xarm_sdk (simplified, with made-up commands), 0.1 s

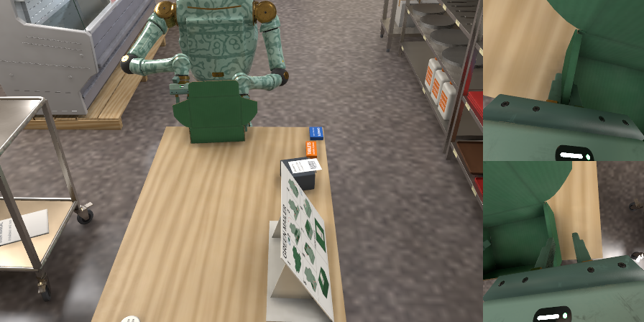R 494 -121 118, 50 4 -87, 11 -99 2, 34. L 509 146 29, 50 5 -87, 8 -100 -1, 9. Base. Camera 2354 297 1176, -81 -7 -58, -6 100 -4
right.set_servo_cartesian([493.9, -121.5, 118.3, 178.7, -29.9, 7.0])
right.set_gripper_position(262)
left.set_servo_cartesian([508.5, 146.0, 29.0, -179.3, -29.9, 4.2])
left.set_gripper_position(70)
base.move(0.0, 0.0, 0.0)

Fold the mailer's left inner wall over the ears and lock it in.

right.set_servo_cartesian([494.0, -121.3, 117.7, 178.7, -29.9, 7.0])
left.set_servo_cartesian([535.5, 180.7, 28.2, -178.6, -30.2, 1.8])
left.set_gripper_position(33)
base.move(-0.2, -0.1, 0.0)
